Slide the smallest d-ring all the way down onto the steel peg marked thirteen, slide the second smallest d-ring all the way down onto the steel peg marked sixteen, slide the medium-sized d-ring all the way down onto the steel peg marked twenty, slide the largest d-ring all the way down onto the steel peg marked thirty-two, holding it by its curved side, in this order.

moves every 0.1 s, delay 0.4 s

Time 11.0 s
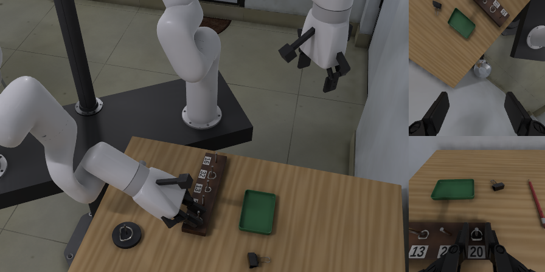C547 R497744413581556480476500403027e388650437 L564676460498600495456504590089e482630527

hold
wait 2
R500491500
R500480500
R500467499
R501466501
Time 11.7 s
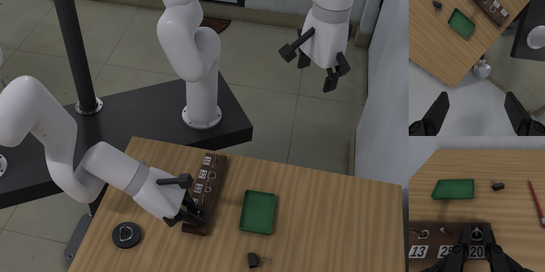C547 R497744414581556480476500403020e388650437 L564676460498600495456504590089e482630527

R502471510
R506478523501500500500
R510484540
R513488551
R514492559
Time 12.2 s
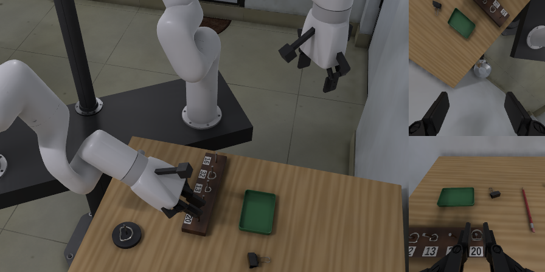C547 R497733414580556480476500403020e383645441 L564676460498600495456504590089e482630527

R514496559
R514500558
R514503559499501500500
R512507552
R510509541
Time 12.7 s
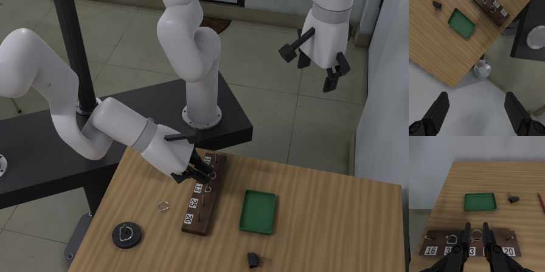C547 R503727435581556481477501403020e383640454 L564676460498600495456504590089e482630527

R506511524
R502513510
R500509501
hold
hold
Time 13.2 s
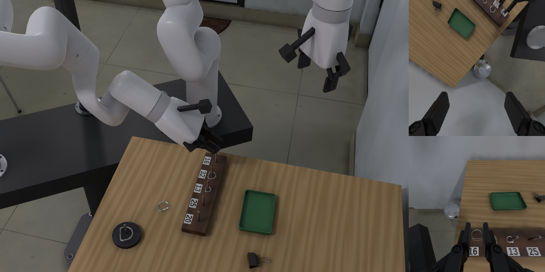C547 R509729459580556481476501403020e390643469 L564676460498600495456504590089e482630527

R500501500
hold
R500507500
R501516501
R500525501
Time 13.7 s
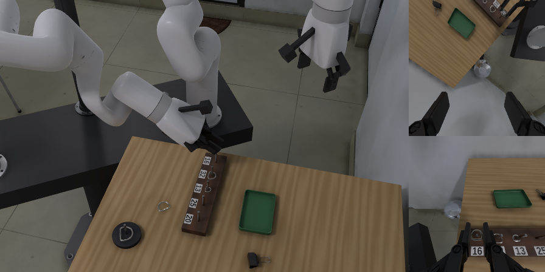C547 R509732460580556480476500403020e392645471 L564676461498600495456504590089e482630527

R501526500
R500522499
R500516500
R500508500
hold
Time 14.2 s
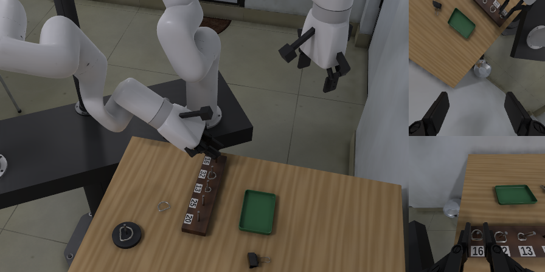C547 R509739461580556480476500403020e395647470 L564676460498600495456504590089e482630527

hold
R500500500
hold
R500500500500500500510
R500500500500500500506
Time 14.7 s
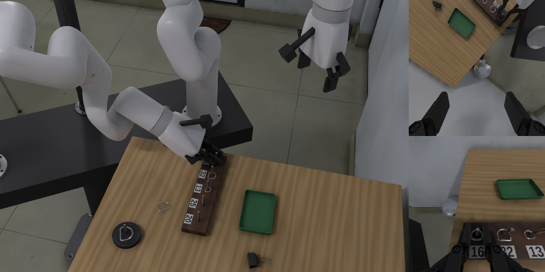C547 R509744460580556480476500403020e399652468 L564676460498600495456504590089e482630527

hold
hold
hold
hold
hold
hold
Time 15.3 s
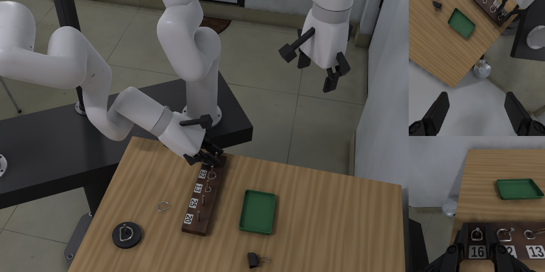C547 R509744460580556480476500403031e399652468 L564676460498600495456504590089e482630527

hold
R500490500500500500505
R500479500
R500468500
R499469499
R498472491500500502500
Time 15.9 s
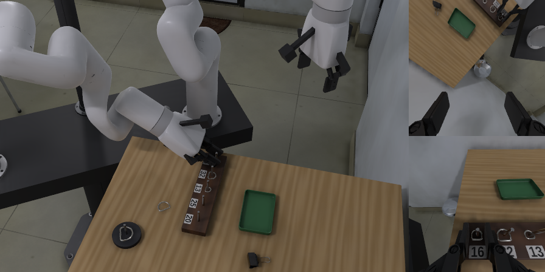C547 R509744460580556480476500403027e399652468 L564676460498600495456504590089e482630527

R496478482501500505500
R493489470501500507500
R492497468502500506500
R494508476501500505500
R497512489
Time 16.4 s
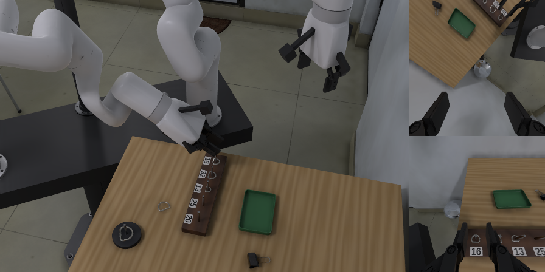C547 R509731459580557480476500403032e392644470 L564676461498600495456504590089e482630527

R501509502
hold
hold
hold
hold
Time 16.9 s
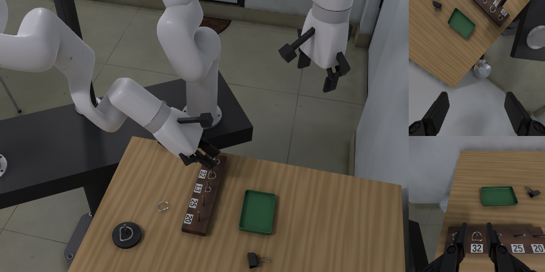C547 R506732449575563482477500403032e388641467 L564676461498600495456504590089e482630527

hold
R499513501
R499525501
R499532501
R501525500
R501517500
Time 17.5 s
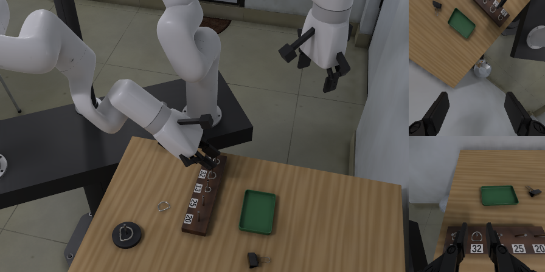C547 R506732448575563481476500403032e388642466 L564676460498600495456504590089e482630527

R499512500
R500504499
hold
hold
hold
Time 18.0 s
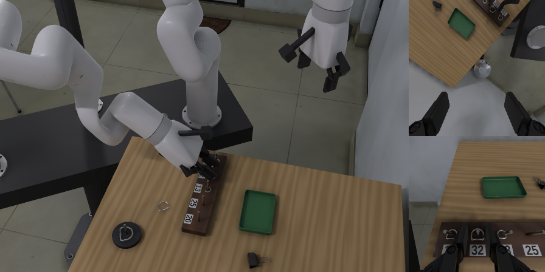C547 R506744449575563481476500403032e395647463 L564676460498600495456504590089e482630527

R500501500500500500493
hold
R500501500500500500492
hold
R499501500500500500493
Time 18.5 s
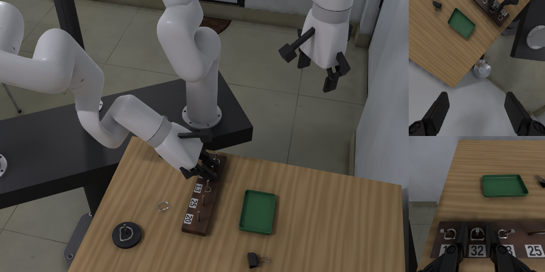C547 R506744449575563481476500403032e395648462 L564676460498600495456504590089e482630527

hold
hold
R500501500
hold
hold
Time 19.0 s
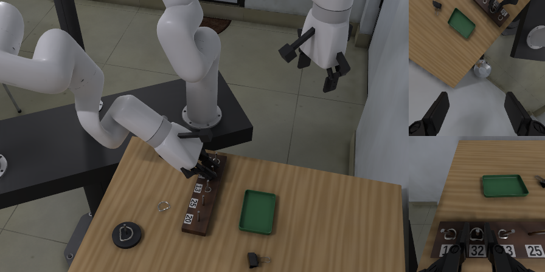C547 R506744449576563482476500403025e395648462 L564676460498600495456504590089e482630527

R500491500
R500480500
R501467500
R501465499
R498471489
R495478478
R490485460
R488489450
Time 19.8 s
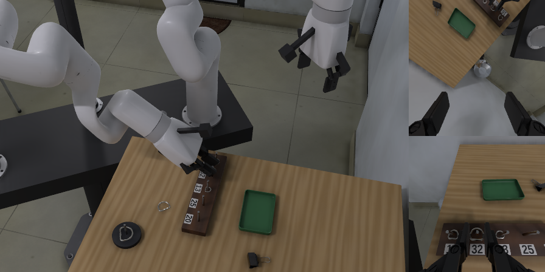C547 R506738449576563482477500403025e392644464 L564676460498600495456504590089e482630527

R486495443
R487499443
R488504449
R490507458
R495511476
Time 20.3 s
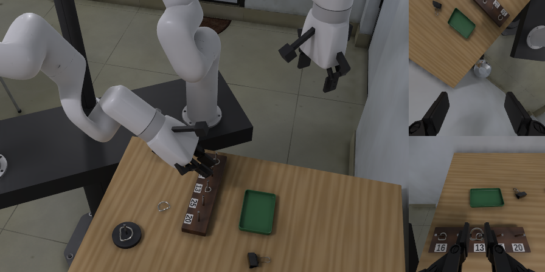C547 R503728436575563481476499403025e383639460 L564676461498600495456504590089e482630527

R498512490
R500510499
R500504500
hold
hold
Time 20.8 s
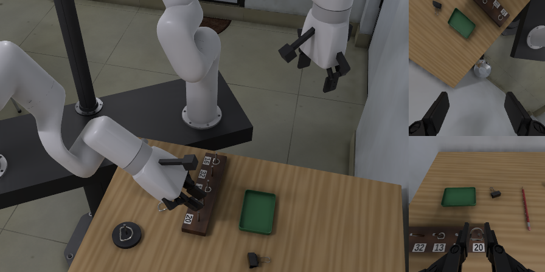C547 R497730414575563481476500403025e378640444 L564676460498600495456504590089e482630527

hold
R500510500
R500521500
R500530500
R500526499
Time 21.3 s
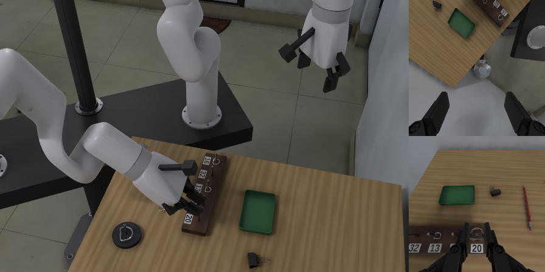C547 R497732414576563482476500403025e379642442 L564676460498600495456504590089e482630527

R500518500
R499512500
R500505500
R500503500
hold
